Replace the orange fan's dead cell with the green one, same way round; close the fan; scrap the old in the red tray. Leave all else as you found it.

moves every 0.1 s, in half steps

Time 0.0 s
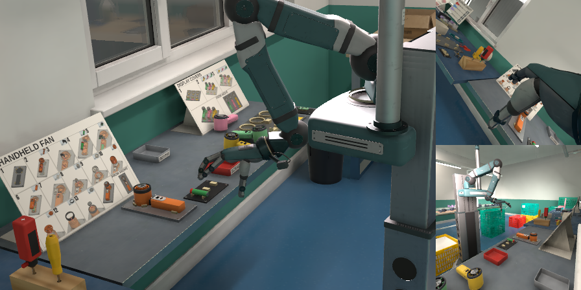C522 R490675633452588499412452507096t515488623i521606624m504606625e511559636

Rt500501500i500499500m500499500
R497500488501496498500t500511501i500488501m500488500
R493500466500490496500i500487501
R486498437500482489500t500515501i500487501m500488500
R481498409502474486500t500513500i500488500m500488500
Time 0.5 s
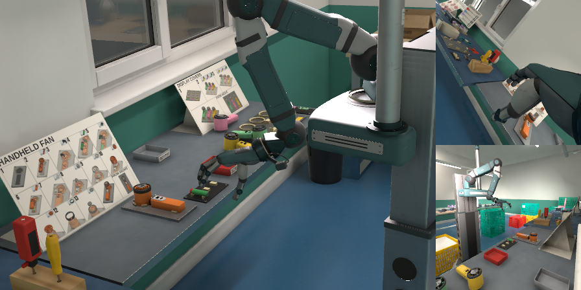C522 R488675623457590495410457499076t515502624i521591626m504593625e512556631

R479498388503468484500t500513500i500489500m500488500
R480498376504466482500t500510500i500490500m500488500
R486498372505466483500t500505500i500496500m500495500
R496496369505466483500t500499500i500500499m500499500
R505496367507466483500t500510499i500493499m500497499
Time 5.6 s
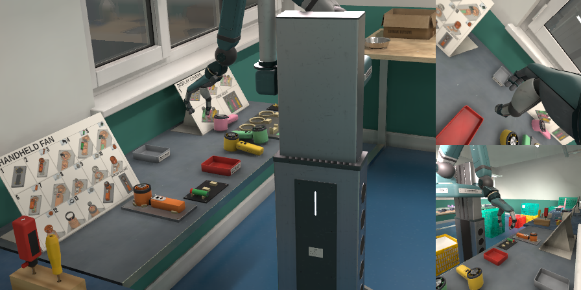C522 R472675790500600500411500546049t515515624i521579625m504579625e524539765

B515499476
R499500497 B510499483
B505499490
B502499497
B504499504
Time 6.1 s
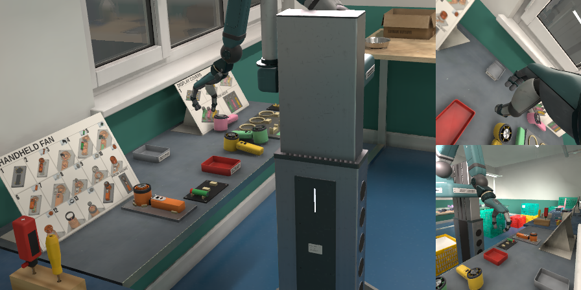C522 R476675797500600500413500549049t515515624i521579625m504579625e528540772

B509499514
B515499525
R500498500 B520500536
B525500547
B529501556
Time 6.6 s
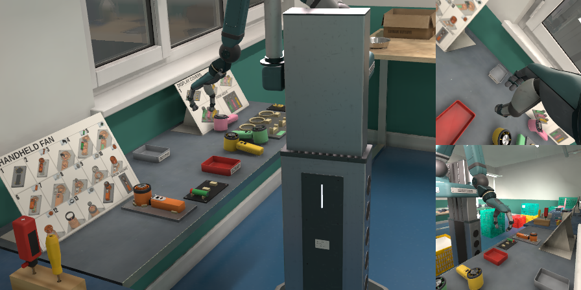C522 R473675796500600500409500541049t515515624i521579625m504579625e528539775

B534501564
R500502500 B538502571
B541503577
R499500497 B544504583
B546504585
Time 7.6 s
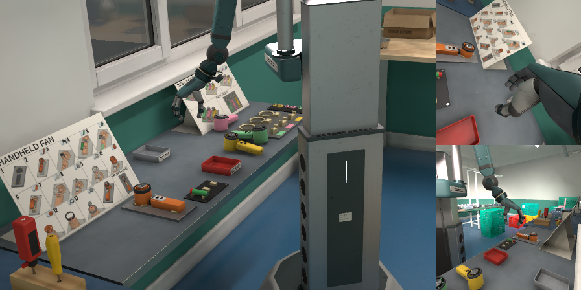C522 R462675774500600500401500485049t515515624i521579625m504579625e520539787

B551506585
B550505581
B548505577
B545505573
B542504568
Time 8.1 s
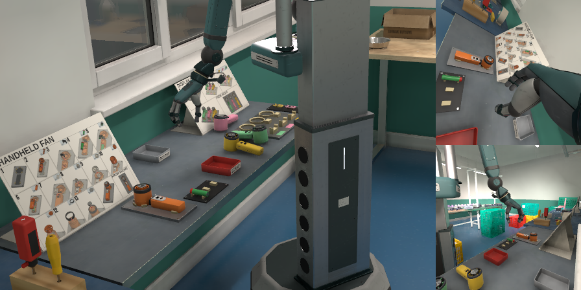C522 R461675763500600500409500459049t515515624i521579625m504579625e513539791

R500500500 B539504561
B536503556
B531503549
B527503542
B522502534
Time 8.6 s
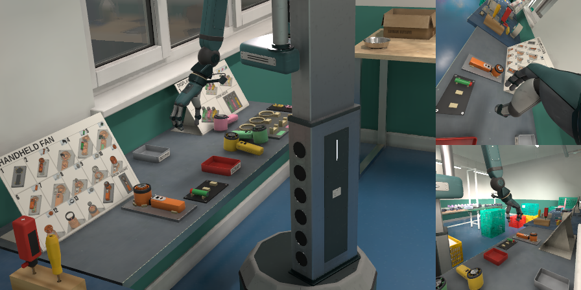C522 R463675755500600500420500439049t515515624i521579625m504579625e507539793

B517502525
R499500502 B512502518
B507502511
hold
hold
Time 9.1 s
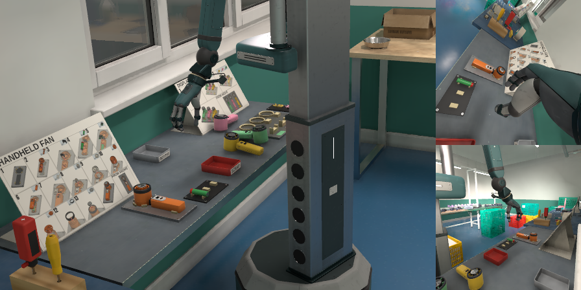C522 R462675754500600500423500436049t515515624i521579625m504579625e505540794

R502498501
hold
R499500502
hold
hold
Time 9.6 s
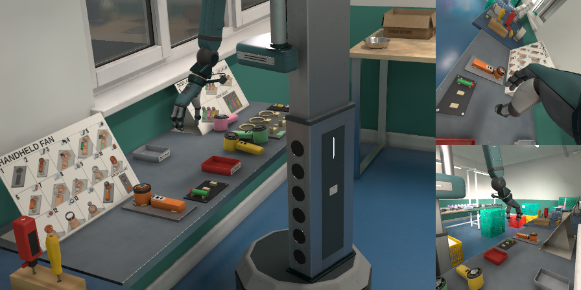C522 R462675754500600500423500436049t515515624i521579625m504579625e505539794

hold
R492510483502496501500 B500500500
R483522464503490503500
R473534441504486506500
R466542427504482506500
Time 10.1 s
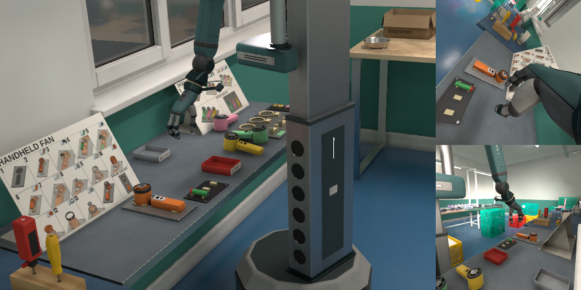C522 R458681745498600502428500430049t515515624i521579625m504579625e503545790

R463548419506480507500
R462548416506480507500
R463548414505480509500
R463550414505480509500
R464550417505482509500
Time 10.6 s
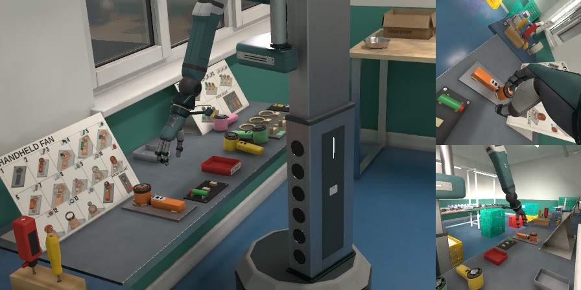C522 R449692726491599507441500419049t515515624i521579625m504579625e499563779

R463552421503484508500
R464560428503486508500
R465564439501488507500
R472556459500494504500
R481542479
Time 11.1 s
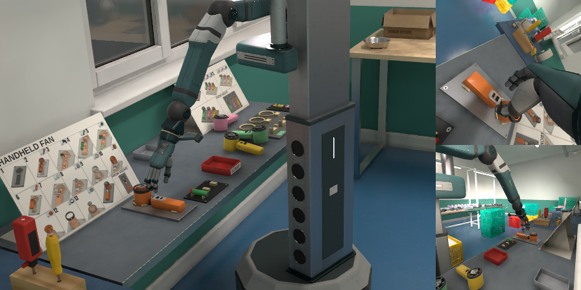C522 R439709708486599509450501413049t515515624i521579625m504579625e496587773

R491522492
hold
R500500500499498502500
R500500500
hold
hold
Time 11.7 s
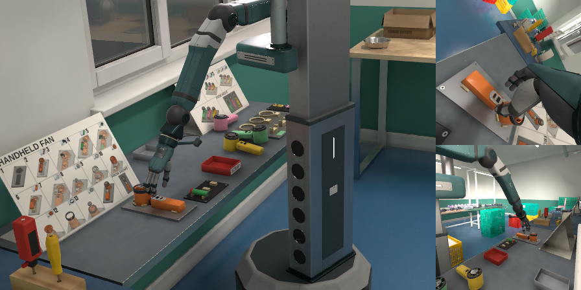C522 R438711708485598509451500413049t515515624i521579625m504579625e496592772

hold
R497514503
R496528505
R496538505500500500500
R494536504
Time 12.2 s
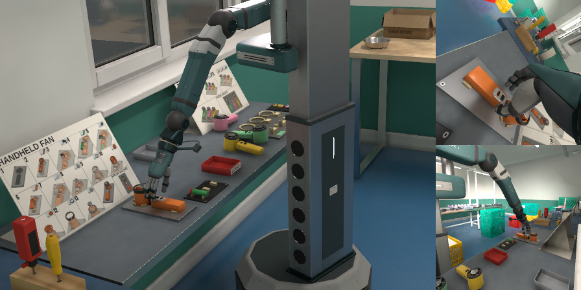C522 R437715708484598509451500413049t515515624i521579625m504579625e496597773

R497534503
R499526502
hold
R500504500
hold
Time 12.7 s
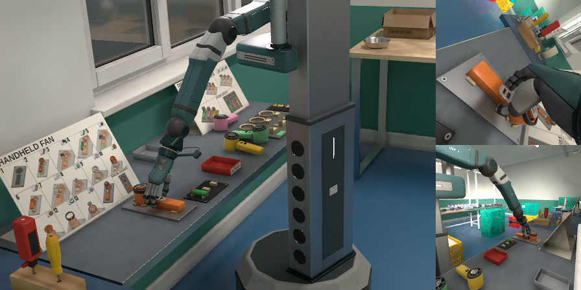C522 R436721708484598509450500413049t515515624i521579625m504579625e496602773

R502500501500500500500
Rt500505500i500495500m500496500
hold
Ri500495500m500496500
Rt500504500i500495500m500496500
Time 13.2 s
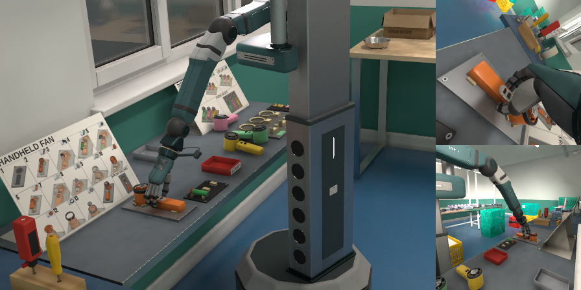C522 R437721709484598509451500413040t515519624i521574625m504575625e496602773

Rt500503500i500495500m500496500
Rt500503500i500495500m500496500
Rt500503500i500501500m500496500
Rt500499500i500501500m500496500
Rt500508499i500494499m500498500
Rt502526492i499481495m500493497
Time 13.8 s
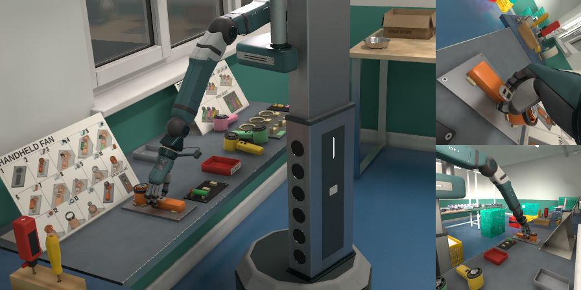C522 R437721708484598509451500413034t515522624i521570625m504571625e496602773

R499500502t504542483i499471490m500487495
Rt505545479i499470488m500485494
Rt505545479i499469487m501483494
Ri498468487
hold
hold
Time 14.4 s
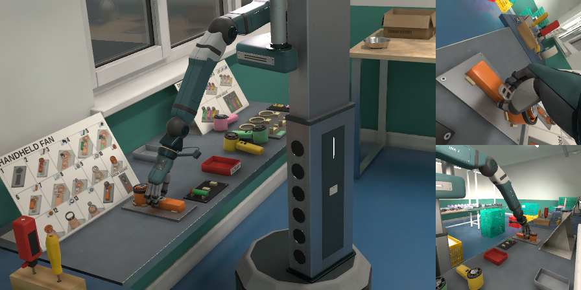C522 R436721709484598509450500413030t517524624i525569625m505570625e496602773

hold
R505500498
R508500497
R511500494
R514500493
R517498492499500497500
R519498491
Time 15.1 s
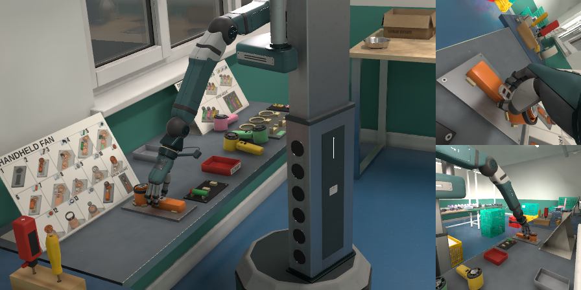C522 R437721708485599509449500414030t516524624i525569625m505570625e496602773

R520496489t506545478
R523494488
hold
hold
R522492490
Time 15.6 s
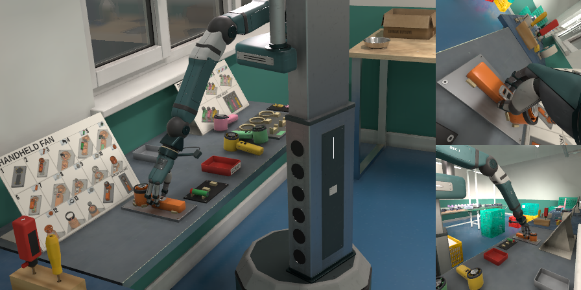C522 R437721708486599508449500414030t514524624i525569625m505570625e496602773

R523490488
R523488488
R523484488
R521482487t507545478i495469487
R521482487
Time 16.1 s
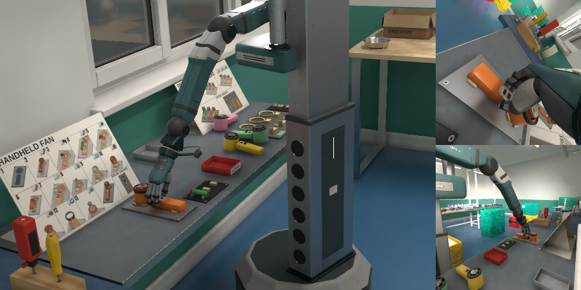C522 R437721708486599508449500414030t514524624i524569625m504570625e496601773

R520482489
hold
R515482491
hold
hold
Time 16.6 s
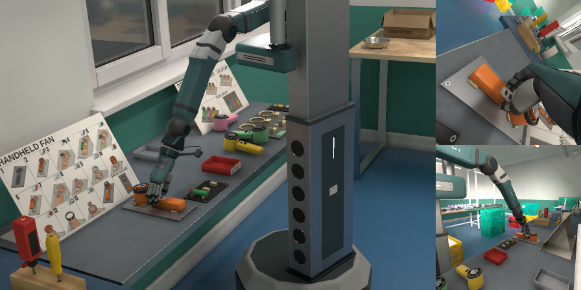C522 R438720708486599508449500414030t510525624i519569625m504570625e496600772

R517484490500498500500
R518486488
R519486486
hold
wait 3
R521484487
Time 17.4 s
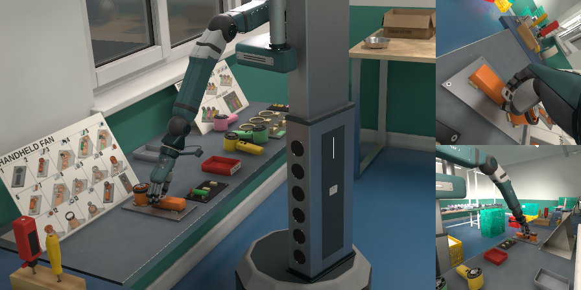C522 R438720708486599508449500414030t508525623i518569625m504570625e496600772

R522484485500498500500
R524482484
R524480484
R522478484t513544479i502468487
R518480488
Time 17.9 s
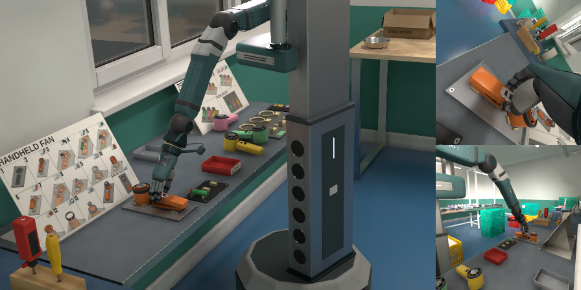C522 R440718706486599508450500414030t507524623i519569625m505570625e497598771

hold
hold
R508502497
R507500499
hold
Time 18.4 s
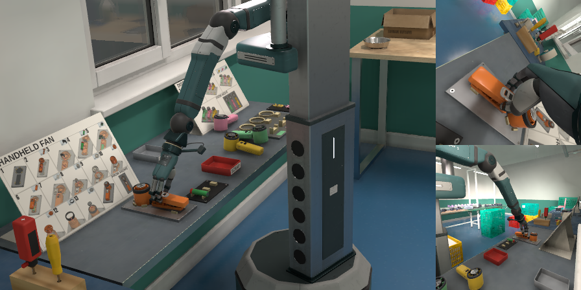C522 R441717706486599508450500413030t508524623i519569625m505570625e497597771

Rt511542481i501471488m500485495
R502500501t510538485i501474491m499487496
R497498501t510534487i501477492m499488496
R497496501t509532489i501478493m500489497
R500492500t507530490i500479493m500490497
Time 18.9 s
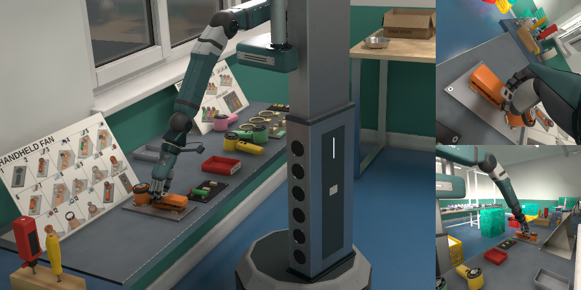C522 R440717707486599508450500413031t510524624i520569625m504570625e497597772

R501482498t506529491i500480494
R501474498t506528491i499481494
R502474501t506527491m500491497
R500476500t505527492i499482494
R500486500
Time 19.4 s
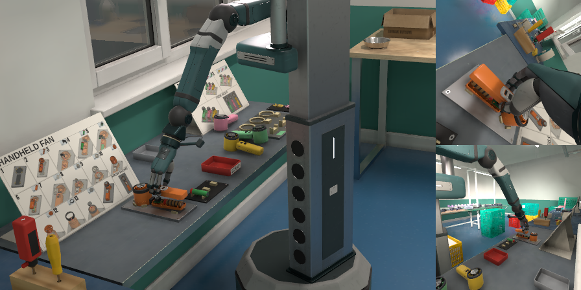C522 R440711706486599508450500413031t510523624i520569625m505570625e497592772

R500494500t505526492
hold
Rt505526492i500483495m499492498
R499496502
R499478506
R499460517
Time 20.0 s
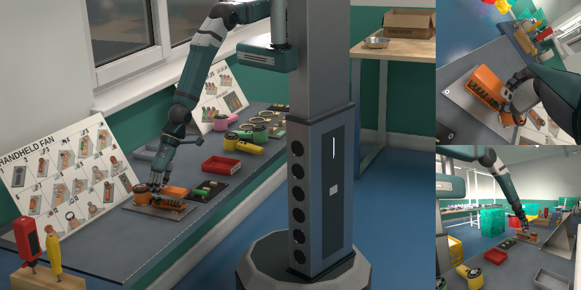C522 R440709707486599508450500413031t510523624i520569625m504570625e497589772

R496466549500506500500
R491486581500510500500t504526493
R487502601500512500500
R486510607502514501500
R487514610502516501500
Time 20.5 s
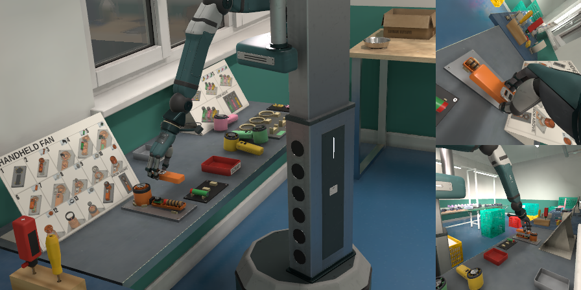C522 R438706727486599509442500418031t509523624i520569625m504570625e492578779

R488520604500516500500
R489544587502512501500t504526492
R490566563503508499500
R494570534
R499558513500502500500
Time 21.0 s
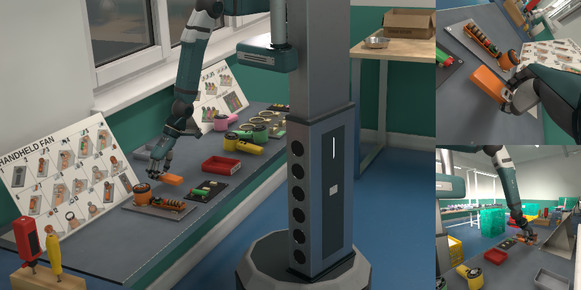C522 R436716746487599512435501424031t508523624i520569625m504570625e486584785

R500542504
R499530502
hold
R500504500
hold
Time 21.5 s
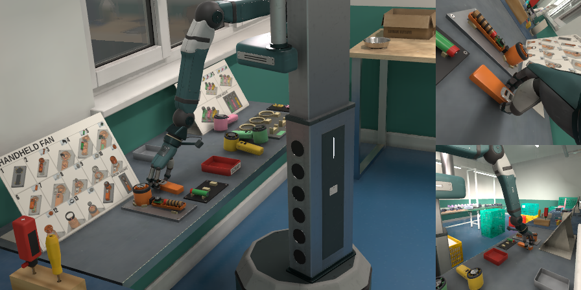C522 R436725747487598511435500424031t508523624i520569625m504570625e485591785

hold
Rt502513497i500491498m500496499
Rt500499500i500499500m500499500
Rt500498500i500502500m500502500
Rt500496500i500504500m500505500
Rt502491500i500511500m500511500
Rt505489500i500513500m500512500
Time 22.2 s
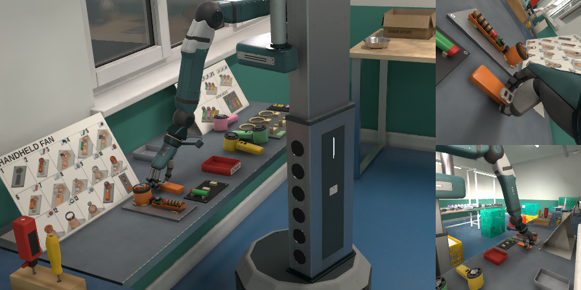C522 R436725747487598511435500424041t508518624i520573626m505575626e485591785

Rt506492501i501509500m500507500
Rt505497501
Rt503500500i501500500
hold
R500488500t501501500
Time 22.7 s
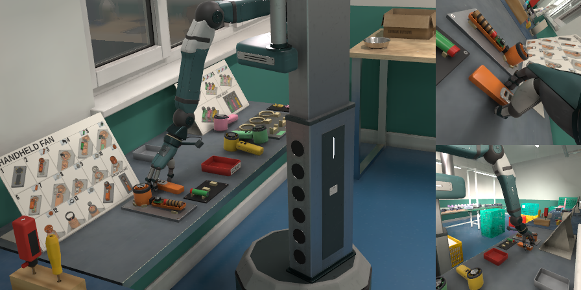C522 R436725747487598511435500424056t515511624i521582626m504582626e486591785

R501468498
R504446486498500499500
R510432467497500497500
R515434456496500494500
R513450460
